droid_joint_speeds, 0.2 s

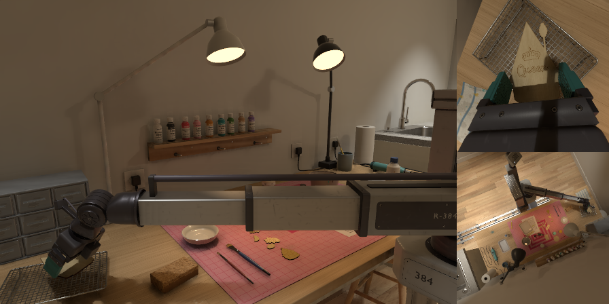R joints 36 212 212 -13 -55 -158, 782 -572 83, 36 -49 -80, -80 -60 0, 84. Torso joints 509. Base. Camera 817 207 488, -54 -82 -21, -83 56 -2

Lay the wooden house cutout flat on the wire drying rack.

[0.02, 0.032, 0.032, 0.03, 0.02, -0.08, 0.16, 0.000, 0.000, 0.000, 0.00]
